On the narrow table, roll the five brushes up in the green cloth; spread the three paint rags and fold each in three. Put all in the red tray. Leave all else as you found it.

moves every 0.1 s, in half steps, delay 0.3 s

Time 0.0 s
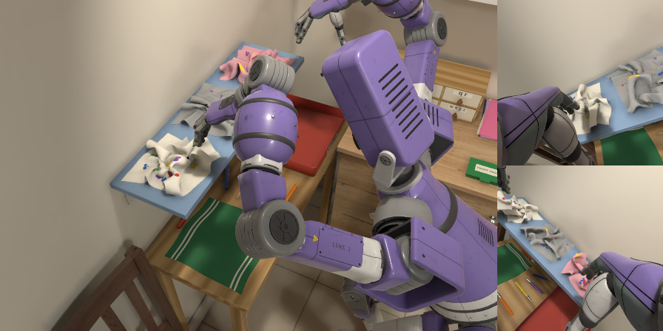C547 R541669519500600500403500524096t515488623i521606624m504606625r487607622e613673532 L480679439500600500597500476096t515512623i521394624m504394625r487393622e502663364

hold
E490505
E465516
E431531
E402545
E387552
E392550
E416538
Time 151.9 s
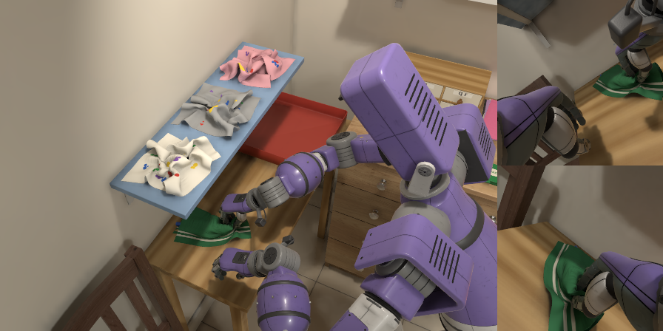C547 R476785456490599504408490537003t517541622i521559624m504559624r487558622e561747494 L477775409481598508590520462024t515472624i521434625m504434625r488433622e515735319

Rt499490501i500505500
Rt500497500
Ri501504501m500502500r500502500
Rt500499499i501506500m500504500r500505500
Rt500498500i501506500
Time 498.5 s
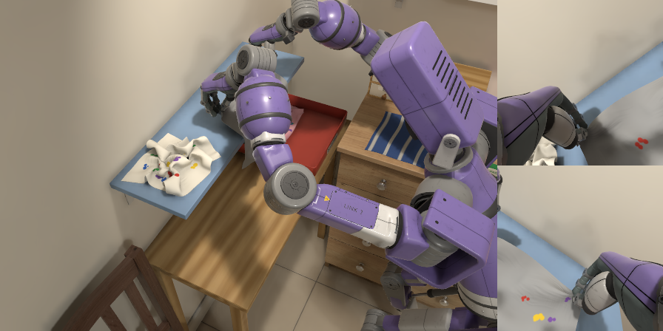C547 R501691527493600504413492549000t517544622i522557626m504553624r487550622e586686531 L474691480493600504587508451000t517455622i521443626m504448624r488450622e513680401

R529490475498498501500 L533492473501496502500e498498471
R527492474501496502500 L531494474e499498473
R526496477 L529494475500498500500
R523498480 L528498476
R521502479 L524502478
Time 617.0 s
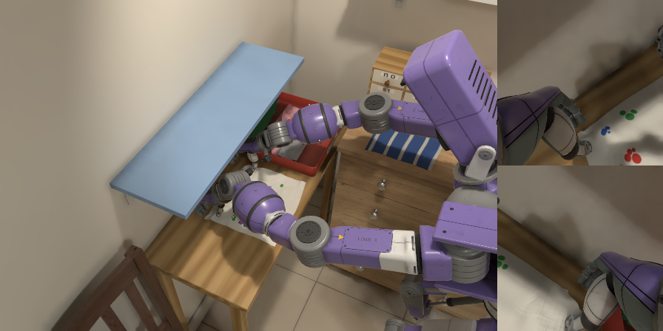C547 R483787519488599506412486545057t515511624i521583625m504583625r487584621e583721505 L459784468500600500589500454031t515476625i521430625m504430625r488429622e527725399

R499488498498500496500t500502500m500498500r500498500 L502500504501500502500
Rt500503500i500498500r500495500 L504500503
R501498497499500498500t500509499i500494499m500496499r500497500 L501502502
R501500497498500496500t500502500i500496500m500496500r500498500 L501502502
R499500498498500496500t500505500i500497500m500498500r500498500 L502502504501500502500
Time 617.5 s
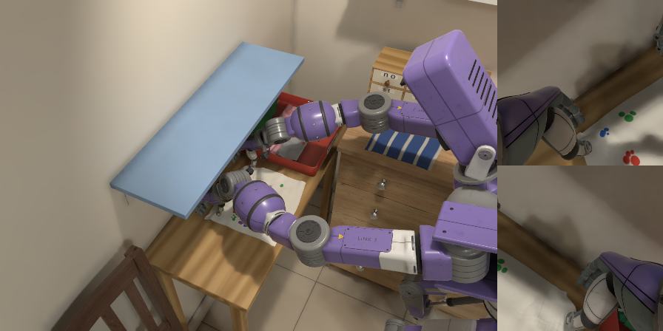C547 R483785519491599504411490545051t515515624i521580625m504581625r488579621e582720504 L459784469499600500589501454031t515476625i521430625m504430625r488429622e527725399

R501502497498500496500t500499501m500499501 L502504504
R501502497498500496500t500501500r500496500 L501504502501500502500
R499502498498500496500t500508499i500495500m500497500 L501502502
R499502498498500496500t500504500i500496500m500495500r500496500 L501502502
R500502496i500496500m500494499 L502502504501500502500
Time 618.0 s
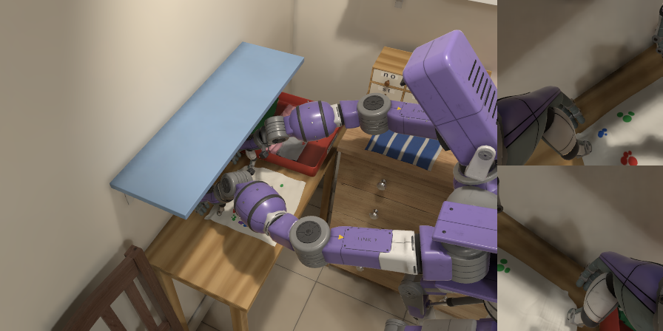C547 R483785518494600503411493545041t515520624i521575625m504577625r488575621e581720503 L460785470498600501589502454031t515476625i521430625m504430625r488429622e527725399

R501502497498500496500t500501500i500499500m500499500 L501502502
R502502499t501509498i500495499m500498499 L500502500
Rt500501500i500499500m500499500 L500502500
Rt500506499i500496500m500497500
Rt499494501i500502500m500499500
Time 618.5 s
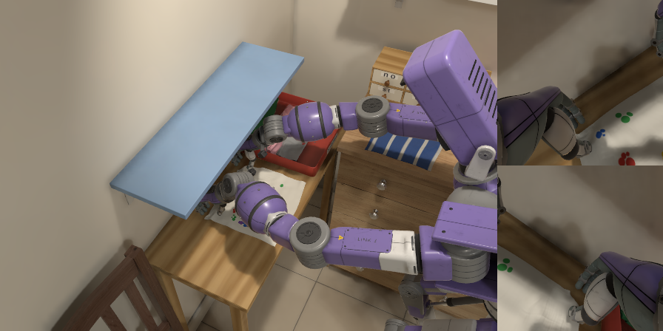C547 R483785517497600501411497545031t515525624i521570625m504572625r488571621e580721500 L460785470497600502589503454031t515476625i521430625m504430625r488429622e527726398

R500502500i500502500
R500510500 L500508500
R500516500 L500516500
R498514501 L500514500
R497508499 L498508501
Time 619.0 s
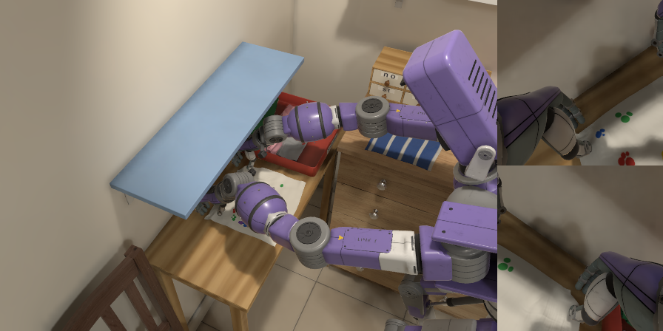C547 R483786517497600501411497545030t515525624i521569625m504570625r488571621e579721500 L460785470497600502589503454031t515476625i521430625m504430625r488429622e527726398

R499506498 L500508500
Rt501502500i500499500m500498500r500498500 Lt500497500i500502500m500502500r500502500
R502506499t501503500m500500501r500495500 L502508499t501494499i500501500m500501500r500505500
R504506498t501509499i500496500m500499500 Lt501488497i500504499m500503499r500505500e499496498
Rt501503500m500497500 L503508496t502482495i500508498m500504498r500504500
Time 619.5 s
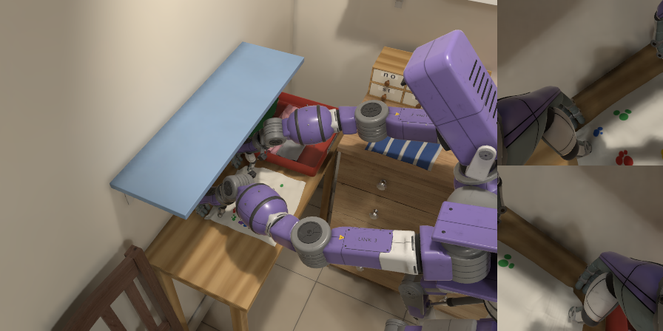C547 R483788517497600501411497545031t514524624i521570625m504570625r488570621e579723498 L460788470497600502589504454031t514476625i521430625m504430625r488429622e528727400

R502506499t501502500i500499500m500498500r500497500 L503508496t502484496
R504506498t501509498i500495499m500496499r500497500 Lt502485495i499508498m501505499
R504506498t502518495i500490497m500494498r500497500 L504502498i499506499r500502500
R504504498t502518494i500489497m500493498r500498500 Lt501493498i500505499m500504500r500502500
R504502500t501513496i500492498m500494499r500497500 L504502498i500506499m500504500r500503500
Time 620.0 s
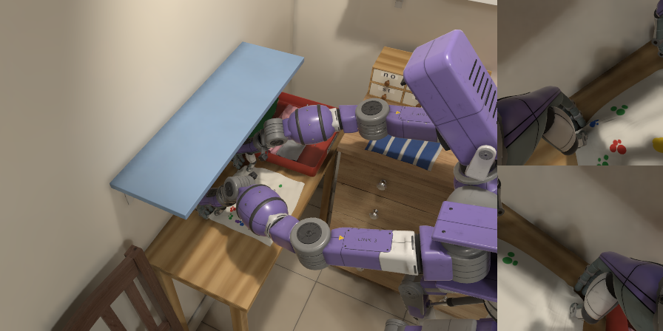C547 R484788517497600501411497545022t515529624i521566625m504567625r488565621e579722499 L460789470497600502589503454009t516460621i521437623m504434624r488435622e528726398

R504500500r500497500 L506502499t500493498m500504499r500503500
R504500498t501508497i499494498m500497499r500497500e501490506 Lt500493497i500508498m500504499r500503500
R503500496t501509497i499492498m501496499r500497500 L504502498t500492497m500504499r500503500
R504500498r500497500 L504502498i500509497
Rt501509496m500496499 L504504498t500491496m500504499
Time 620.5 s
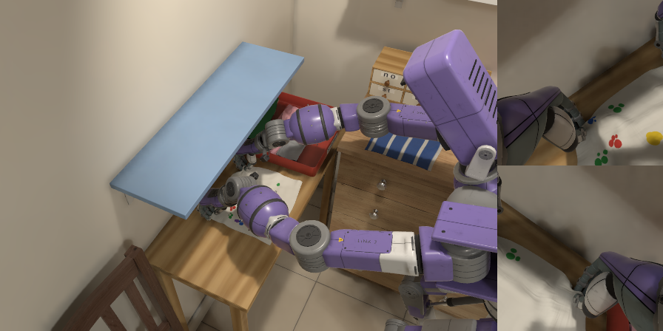C547 R485789516497600501411497545000t516544620i521559623m504559623r488560621e581722502 L462788470497600502589504454000t517454620i521440624m504439624r488439622e527727397

R504502500t501510496i500490497m500495499r500498500 L504504498r500501500
Rt501511496
Rr500498500 L502504499
R499502498t501512495i499489496m500495498r500498500
Lt500490496i499510497r500501500
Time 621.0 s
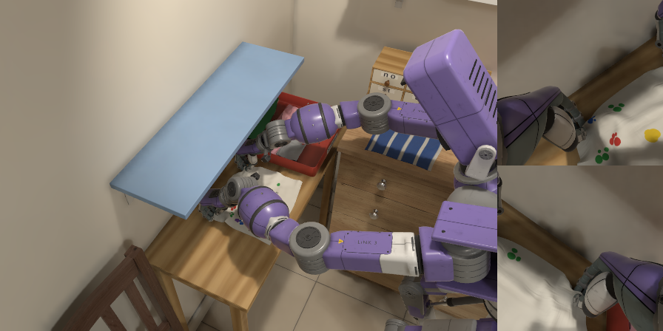C547 R486789516497600501411497546000t516544621i521558624m504557624r488556622e581720503 L462788469497600502589504454000t517454620i521440624m504441624r488442622e527727396

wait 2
Lm500504499
hold
Lr500501500
Lt501489496i500511497
hold
Lm500504498
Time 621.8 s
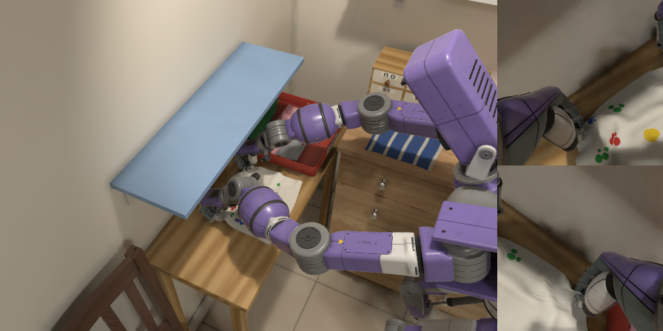C547 R486788516497600501411497545000t516544621i520558624m504557624r488554621e582720503 L462788469497600502589504454000t517454620i521440624m504442624r488443622e527727395

R500498500501500502500 L502500499500500500500t500488495i499512496m500505498r500501500
R502492499502500504500 L502494499501498502500
R502486499502498504500 L502488499502498504500
R502484499502498504500 L502484499503500505500
R504480498504500507500 L503482496504500507500r500501500
R506480499505500509500 L505480497505500509500
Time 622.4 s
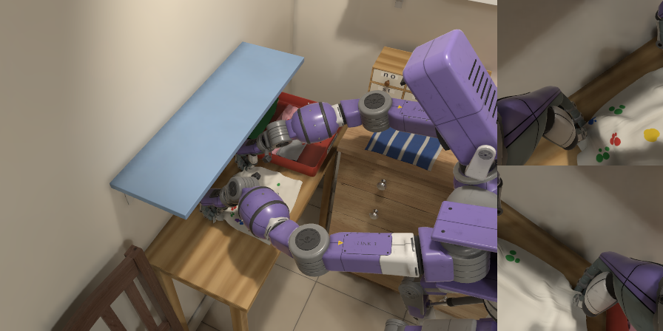C547 R486788516495600502411495545000t516544621i520558624m504557624r488554621e582720505 L463787469496600502589505455000t517454621i521440625m504443624r488445622e527727394

R508478498506500511500 L505478497506500511500
R507476496506500511500 L508478498506500511500m501504499
R507478496506500511500 L509478495506500511500
R509478495506500511500t501513495 L509476495506500511500t501487495
R512476493504500511500 L511476494505500509500t501487494i500513495e496492475
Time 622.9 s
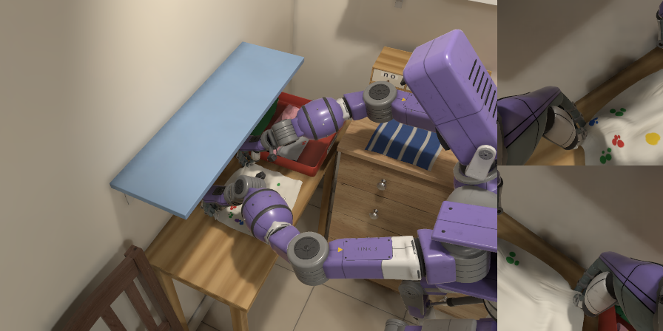C547 R487782515488599506411486544000t516544621i520558624m504557624r488554621e586716511 L464782468488599506588514455000t517454621i521440625m504444624r488446622e525726388

R514474492504500511500e520484523 L514476492503500510500m500504498e496492472
R517476493505500509500i500488496m500494498r500499500 L517476493506500511500e498496471
R519476492505500509500 L519476492506500511500t500487494
R519476489505500509500 L519476489505500509500
R519476489505500509500t501514494i500487496m501494498r500499500 L519476489505500509500
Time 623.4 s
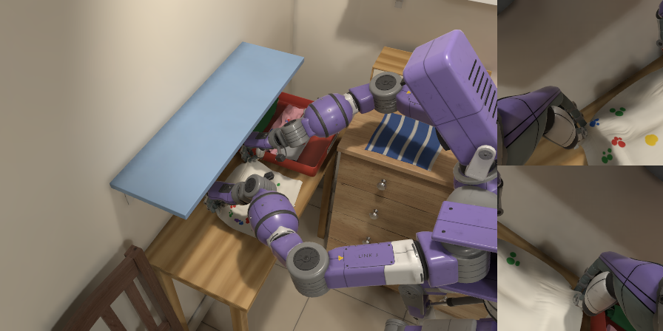C547 R490775514477597511414475544000t516545621i520559625m504557624r488554621e591713517 L466775467478597511586525456000t517454621i522440625m504444624r488446622e524725381

R520476491504500511500 L519478489506500511500
R519480489504500511500i499487495m501494497r500499500 L520480491506500511500
R521484489504500507500t501515493m500493497r500499500 L522482490504500507500
R522486490502500504500 L521484489501500506500
R524486489502500504500 L521488489
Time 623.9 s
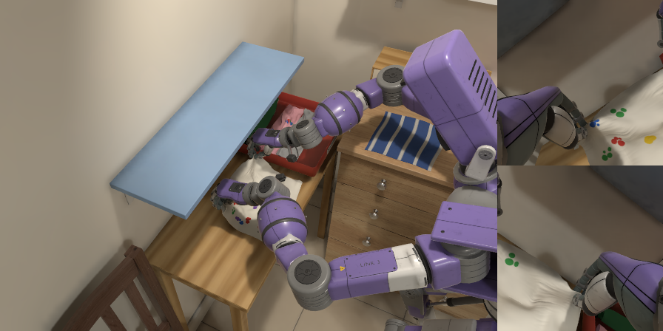C547 R495768511468593516417464542000t517544622i522557625m504556625r488552622e597711523 L471769464468593516583536458000t517454621i522440625m504444624r488446622e524725373

R524488489502500504500e512494509 L523490488502500504500
R523490488502500504500e512492509 L524488489502500504500
R523490488502500504500e515494510 L523488488502500504500
R524490489502500504500e511498508 L524490489502500504500
R523490488502500504500 L526492488502500504500
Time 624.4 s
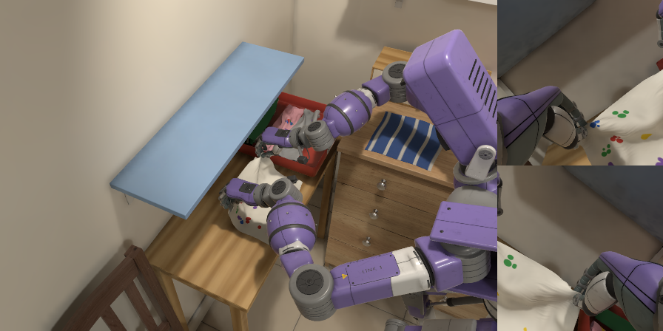C547 R501764508464591518418459541000t516544622i521557625m503556625r488552622e602711526 L478764461464591518581541459000t517454621i522440625m504444624r488446622e525725367

R526492488502500504500 L525492487502500504500e502496483
R525492487502500504500 L523490488502500504500e501494486
R516494491 L516494491
L505500497
R500500500
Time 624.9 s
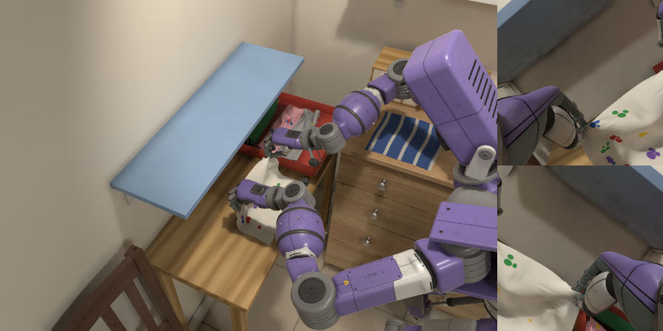C547 R508762505460590520420455540000t516544622i521557625m503556625r488552622e605710529 L484761458460589520580545460000t517454621i522440625m504444624r488446622e526725362

hold
hold
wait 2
R509496495 L509494495
R518490490 L517490493
R520488491501500502500 L520490491
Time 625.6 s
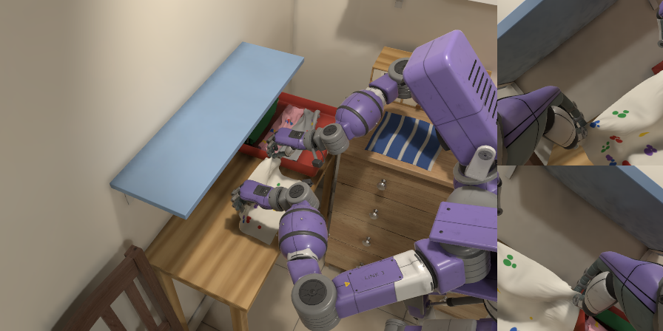C547 R509761504460589520420455540000t516544622i521558625m503556625r488552622e606710529 L486761457460589520580545460000t517454621i522440625m504444624r488446622e526725361

R520492491 L519492489
R520494491 L521494489
R519496489 L521496489
R521500489e506494503 L521500489
R523504488 L522504490
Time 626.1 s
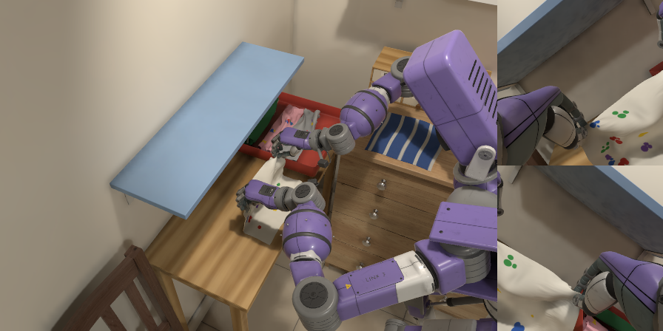C547 R513759502459589520420454540000t516544622i521558625m503556625r488552622e609709531 L490759455460589520580545460000t517454621i522440625m504444624r488446622e526724359

R524508489 L524508489
R524512489 L525512487
R523510488 L524510489
R523510488 L522510490
R522512490499500498500 L519512489e502502492
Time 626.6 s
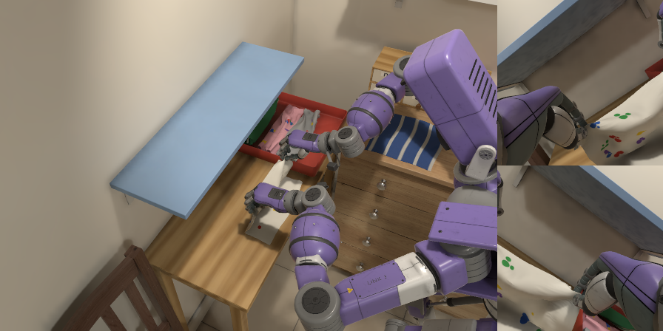C547 R519759499459589520420454540000t516544622i521558625m503556625r488552622e611709532 L496759452460589520580545460000t517454621i522440625m504444624r488446622e527725356

R519514492 L518512490e502500495
R516514491 L516514491
R514514492 L516516491499500498500
R514514492499500498500e500502500 L516514491
R516516491 L517514493
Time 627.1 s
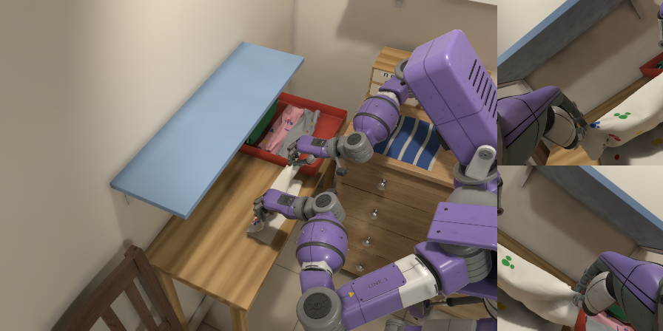C547 R525763496460589520420455540000t516544622i521558625m503556625r488552622e613712532 L502762449460589520580545460000t517454621i522440625m504444624r488446622e528726354

R514516492 L515516494499500498500
R513516495499500498500 L512516493
R508508498 L507508496
hold
hold
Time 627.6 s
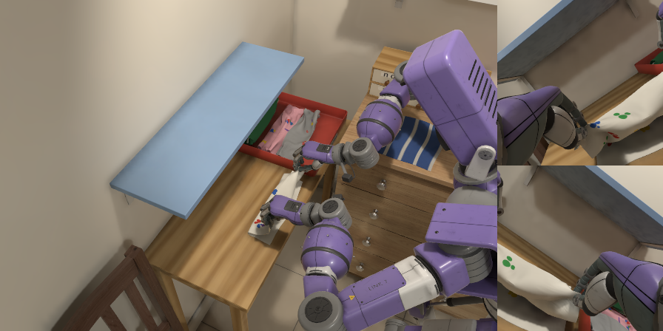C547 R529767494460590520420456540000t516544622i521558625m503556625r488552622e613714533 L506767447461590520580544460000t517454621i522440625m504444624r488446622e530729353

hold
hold
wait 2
R507506496 L505506497
R512512493 L512512493
R514514492499500498500 L514514492499500498500
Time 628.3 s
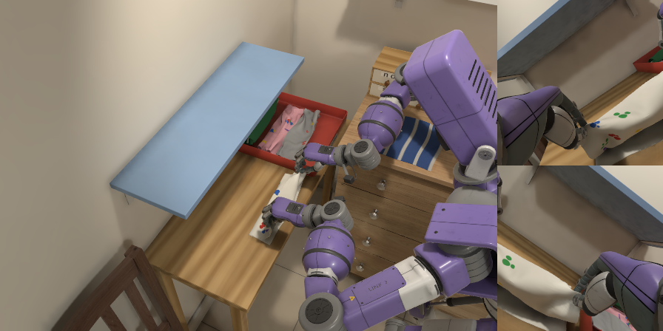C547 R530768494461590519420456540000t516544622i521558625m503556625r488552622e613715533 L507768446461590520580544460000t517454621i522440625m504444624r488446622e530729352

R511514494 L512514493
R510514497 L511514494499500498500
R509514495499500498500 L507514496
R505514497e496500497 L504514498499500498500
R500514500501500497500 L500514500
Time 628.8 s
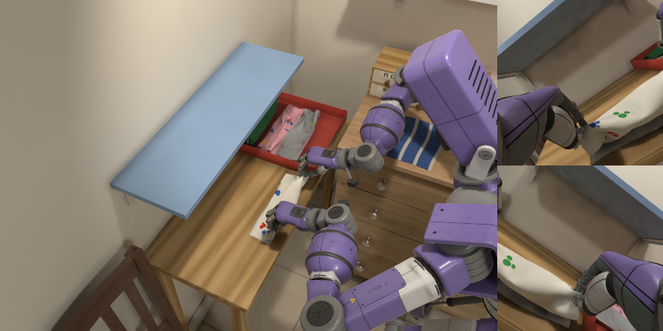C547 R533771492461590519419457540000t516544622i521557625m503556625r488552622e614717533 L510771445462590519581543459000t517454621i522440625m504444624r488446622e531731352

R496514502499500498500 L498514501499500498500
R498516501498500496500 L498514501498500496500
R495508503 L496510505
R489504506499500498500 L489506506499500498500e495494507
R484504509498500496500 L483504507499500498500
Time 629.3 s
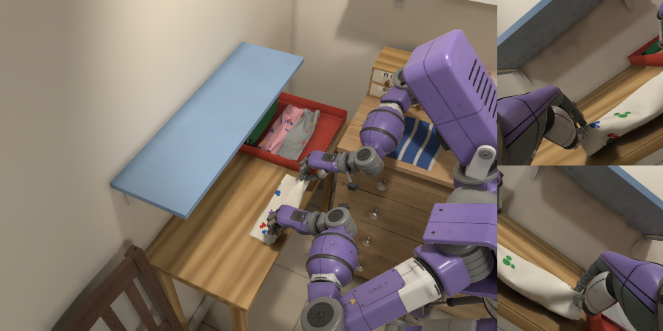C547 R534775492463591518418459541000t516544622i521557625m503556625r488552622e613718532 L510775445463591518581541459000t517454621i522440625m504444624r488446622e531732352

R482504510 L482502510498500496500
R480502509499500498500 L481502511
R481502508499500498500 L481502511499500498500
R487500505499500498500 L487502505
R496500502
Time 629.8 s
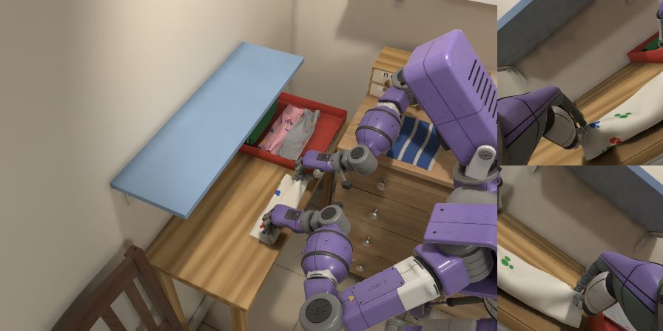C547 R531777493465592517417461541000t516544622i521557625m503556625r488552622e613718532 L507776446466592517582538458000t517454621i522440625m504444624r488446622e530732353

hold
hold
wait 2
R493504504498500496500 L493504504498500496500
R484510509496500493500e488490495 L486508508496500493500
R480510509496500493500 L484510509497500490500
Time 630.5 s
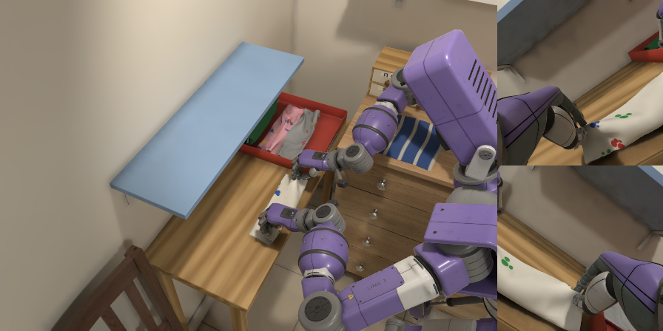C547 R528777494467593517417463541000t516544622i521557625m503556625r488552622e612718531 L505777448466593517583538458000t517454621i522440625m504444624r488446622e530731354

R481510508496500493500 L484510509497500490500
R484510509495500491500 L484510509496500493500
R484510509495500491500 L486512508496500493500
R486512508494500489500 L485514506494500489500
R487514505495500487500 L487514505493500488500
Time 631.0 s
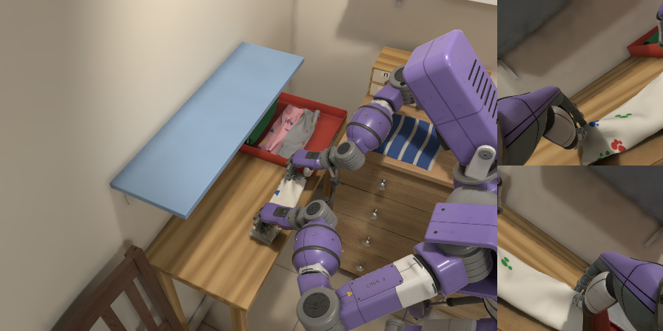C547 R524780496473595514415469543000t516544622i521557625m503556625r488552622e610716530 L501779449473595514585530457000t517454621i522440625m504444624r488446622e529731356

R487514505495500487500 L488514507493500488500
R488514507493500488500 L488514507492500486500e492488515
R489514506492500486500 L489514506494500485500e492488515
R489514506493500488500 L491512505493500488500
R493508504496500493500 L495508503496500493500
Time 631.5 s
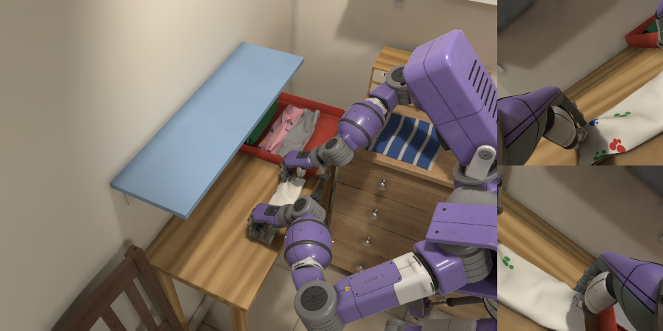C547 R521783498484598509412482544000t516544622i521557625m503556625r488552622e606715529 L498783451483598508588519456000t517454621i522440625m504444624r488446622e528730360

R498502501
hold
hold
hold
R496500502499500498500m501494497 L496502500499500498500
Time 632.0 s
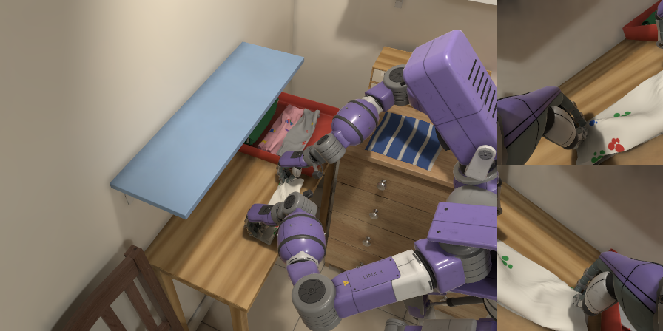C547 R520786499491599505411490545000t516544622i521557625m503556625r488552622e604715528 L497785452491599505589511455000t517454621i522440625m504444624r488446622e527728363

R495500503t501510496i500491497m501496498r500502500 L494500501t499493497i499510497m500502499r500499500
R493498504499500498500t500498500i500498499m501501499r500506500 L493500504498500496500t498504501i499504499m500498501r500496500
R494500506498500496500t499491502i500502500m500503500r500508500 L493500504t498512503i499500500m500496501r500494500
R494500506t499486502i500506500m500508500r500510500 L494500501499500498500t498516503i499496500m500492501r500492500
R495500503499500498500t499490502i500504500m500505500r500504500 L494500501499500498500t499510502i500497501m500497501r500496500
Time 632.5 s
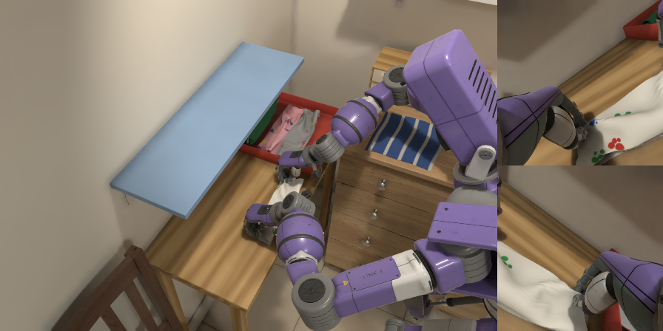C547 R519786499492600504411491545000t516544622i521558625m504556625r488553621e604715527 L496786452492600504589509455000t517454622i522440625m504444624r488445622e527728363

R495498503499500498500t499491501i500507500m500507500r500507500 L494498501498500496500t500509500i500494500m500494500r500493500
R495500503498500496500t500497500i500503500m500502500r500503500 L495498503t500502500i500498500m500498500r500498500
R495500503t500494500i500507500m500506500r500507500 L495500503499500498500t500506500i500493500m500493500r500494500
R496500502499500498500t500498500i500502500m500502500r500503500 L494500501498500496500t500502500i500498500m500498500r500498500
R496500502498500496500t500494500i500506500m500507500r500507500 L494500501t500507500i500493500m500493500r500493500
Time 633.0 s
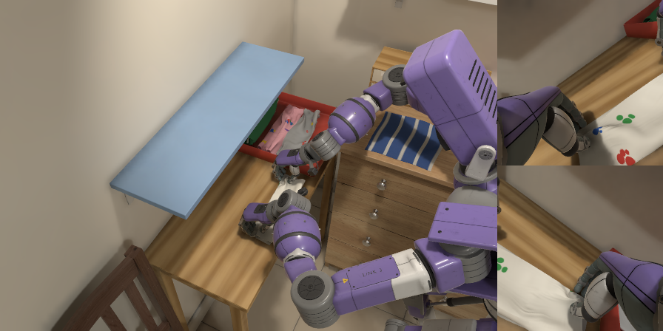C547 R518785500494600503411494545020t515529624i521564625m504565625r488564621e603714527 L494785452495600503589506455019t515471624i521436625m504436625r488435622e526728365

R496500502t500495500e494490497 L496500502499500498500
R496494502498500496500r500503500 L498494501498500496500m500496500
R496486502498500496500 L498486501498500496500
R498482501498500496500 L498482501498500496500
R500482500498500496500 L498482501500500496500
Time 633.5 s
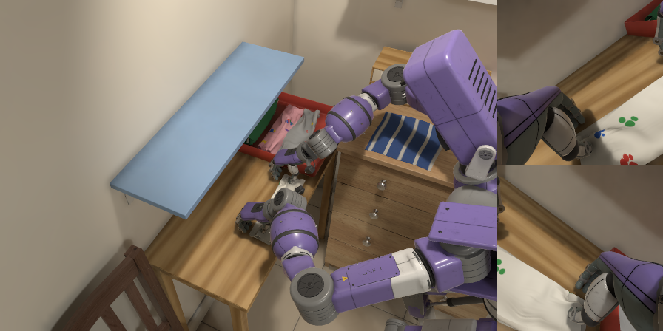C547 R517785501497600501411497545035t515522624i521571625m504572625r488573621e602713526 L493785453497600501589503455035t515478624i521428625m504428625r488428622e526727366

R500488500 L498488501
L500496500499500498500
hold
hold
R501502497500500496500t500499500i500501500r500501500 L505504504499500498500
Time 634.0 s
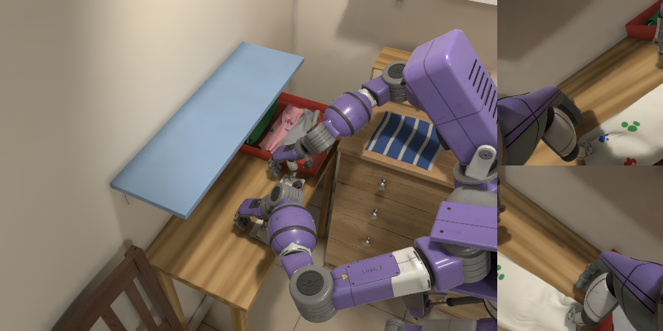C547 R516782501500600500411500545036t515521624i521572625m504573625r488573621e601710526 L493782453500600500589500455036t515478624i521428626m504428625r488427622e525725367

R501506493499500494500i500502500m500501500 L508506507498500496500t500501500i500499500m500499500r500499500
R501508490497498495500t500499500 L511508508497498495500
R501508490497498495500t500498500m500501500r500502500 L511508508497498495500
R501508493497500495500r500501500 L508508507497500495500
R500510496497500495500r500501500 L505510504497500495500
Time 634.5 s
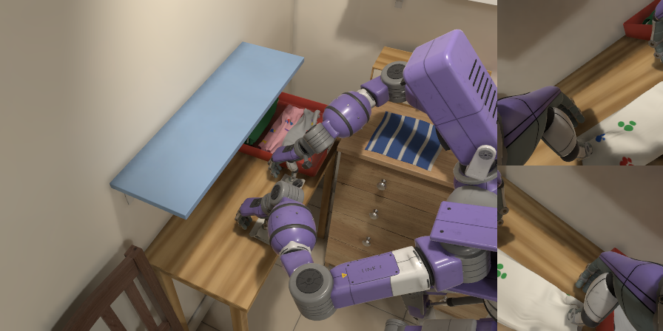C547 R517782500502600499411503545038t515521624i521573625m504573625r488574622e601710526 L494782454502600499589498455037t515479624i521427626m504427625r488427622e525725368

R501510497 L504510503
R501510497 L503510501
R500512500 L500512500
R500514500 L500512500
R500514500 L500512500e499498503
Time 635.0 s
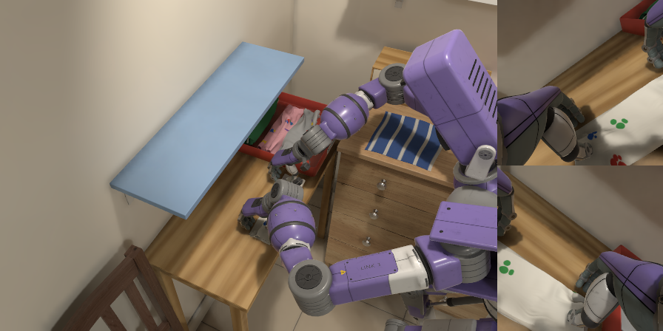C547 R517785498506600497410507544040t515519624i521574625m504574625r488575622e599711524 L496785455506600497589493456038t515479624i521427626m504427625r488426622e525726371

R500510500 L500512500
R500506500
hold
L500504500
hold
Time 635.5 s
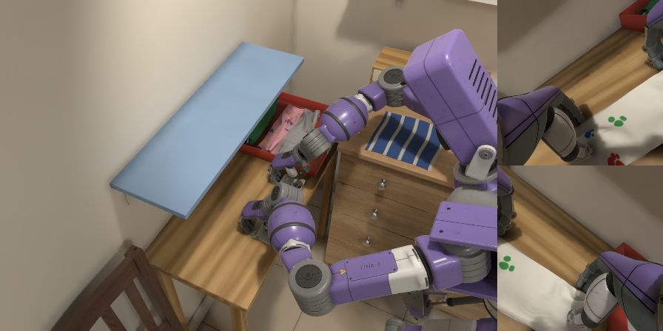C547 R517788498506600497410507544040t515519624i521574625m504574625r487575622e599713524 L496788455506600497590494456037t515479624i521427625m504427625r488426622e525727371

Rt500503500i500498500m500498500r500497500 Lt500498500i500501500m500502500r500502500
R502502499t501507499i500497500m500499500r500494500 L502504499t501494499i500503499r500506500
R504502498t501515497i500493499m500497499 L504504498t501486497i500507499m500504499
R504502498t502522495i500488498m500494499r500496500 L505504497t502479494i500512497m500506498r500504500
R504502498t502524492i499486496m500492498r500497500 L505502497t502476492i500514497m500508498r500503500
R504500498t502517494i499488497m500492498r500496500 L505502497i500511497m500507498r500503500
R504498498t501510497i500491498m500493499r500495500 L504500498t501490497i500508498m500506499r500504500
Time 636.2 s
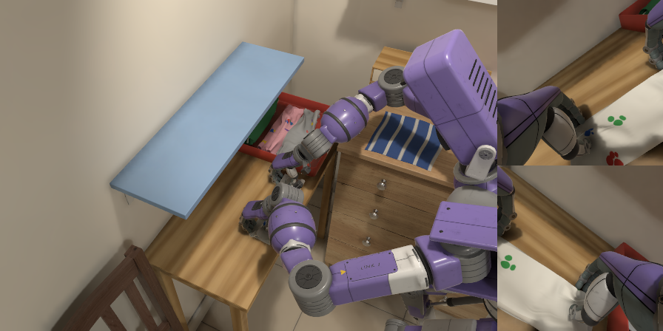C547 R517788498506600497410507544025t515530622i521569624m504571624r488569622e599713524 L496788455506600497590494456023t516469622i521433624m504430625r488432622e525727371

R504498498m500495500r500495500 L504500498t501492498i499508498m500505500r500504500
R504500498t501509497i500490498m500495500r500495500 L504500498t501491497i499509498m500504500r500504500
R505502497t501511496i499489497m500495499r500496500 L504500498t501490496i499511497m500505499r500504500
R506502499t501512495i499488496m500495499r500496500 L504502498t501489495i500512496r500504500
R504500500t501513495i500487496m500495499r500497500 L505502497t501488495i500513496m500505499r500504500
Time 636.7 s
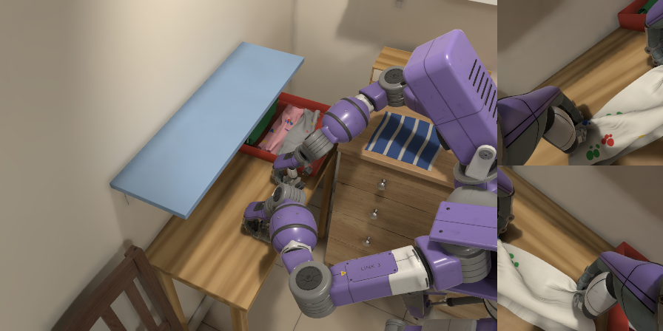C547 R518788497506600497410507544001t517545619i521560623m504561623r488563622e600713524 L497788455506600497589493456000t517454619i521440623m504439623r488437622e525727370

R504500498t501513494i500486495r500497500 L505502497
R504500498t501514494m501495498 L504502498t501487495i499514496m500505499r500502500
R504500498i499485494m501494498r500498500 L504502498t501486494i499514495r500502500
R504500498t501515493 L505502497t501485494i499515495m501506498
R504500498i499485495 Lt501484493i499516494r500502500
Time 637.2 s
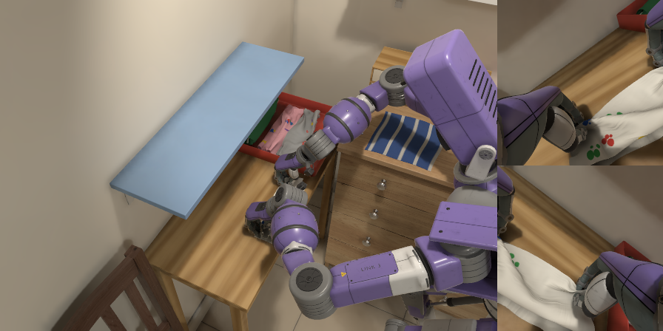C547 R519788497506600497410507544000t517545620i521560625m504558624r488558622e600713525 L499788454506600497590494456000t517454620i521441624m504442624r488443622e525727369

Rr500499500 L502504499m501506498
L502504499m500507497r500502500
Rt501516493i499484494m500494498r500499500
Lt501484492
Rr500499500
Rt501517492i499483494m500493497
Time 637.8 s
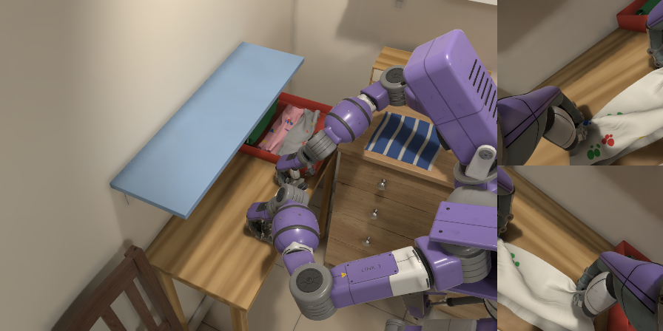C547 R520788496506600497410507544000t517545620i521560625m504558624r488555622e601713525 L499788454506600497590494456000t518454621i522440625m504442625r488446622e525727369

Rr500499500
Rm501493497 Li498517493
Rr500499500
Ri499483493
R502496499501500502500t501518491 L502498499500500500500
R502490499502500504500e502488504 L502492499501500502500
R502486499502500504500 L502488499502500504500
R504484498502500504500 L502486499503500505500
R504484498502500504500 L504482498
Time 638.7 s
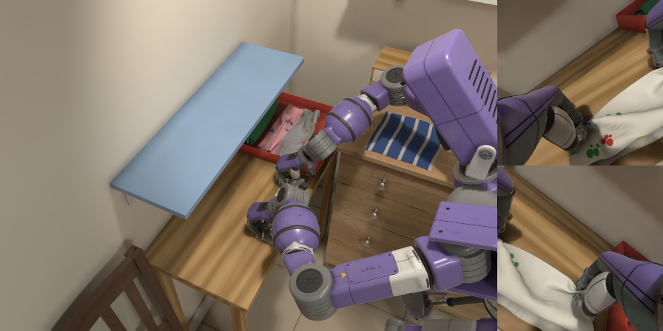C547 R521787496505600497410506544000t518545621i522559626m504556624r488553622e601713525 L500787454506600497590494456000t517454621i520440625m504443624r488447622e526727369

R505484497502500504500 L504482498500500504500
R506482499502500504500 L504482498500500504500
R504482498502500504500 L505484497502500504500
R502488499 L504488498
hold
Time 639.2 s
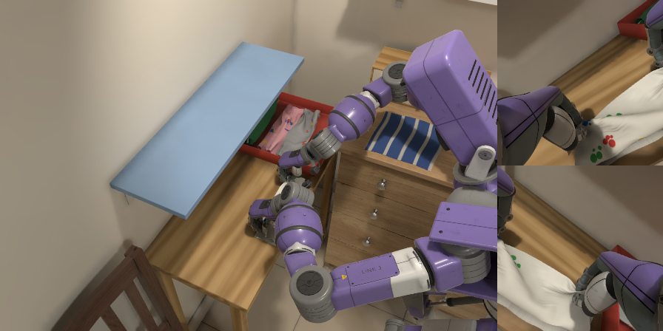C547 R522783496502600499410502544000t518545621i522559626m504556624r488553622e602711527 L500783453501600499590498456000t517454621i520440625m504443624r488447622e525726367

hold
hold
hold
R504490498501500502500 L504490498501500502500
R505478497502500504500 L505478497502500504500
R507472496 L507472496e498484492
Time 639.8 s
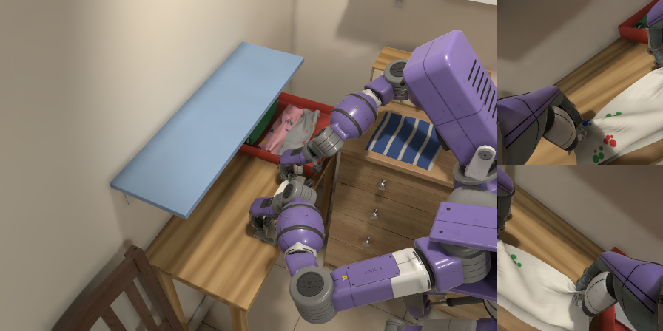C547 R522781496500600500410500544000t518545621i522559626m504556624r488553622e603710527 L501781453500600500590500456000t517454621i520440625m504443624r488447622e525726366

R507474496501500502500 L507474496501500502500e497482495
R507474496502500504500 L507474496501500502500
R507474496 L507476496501500502500
R506472499501500502500 L506472499502500504500
R507472501501500502500t501518492 L506472499
